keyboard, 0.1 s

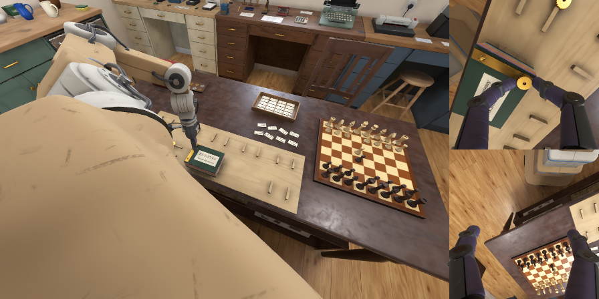R 396 286 -78, 0 100 0, -61 0 79, 126, tips 0 -74 146, 0 74 147. L -132 561 404, 0 100 1, -18 -1 98, 22, tips 0 19 146, 0 -19 147. Base. Head 52 56. Camera 637, 0 83 56, 100 0 0

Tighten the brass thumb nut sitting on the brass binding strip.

L> f1 x7
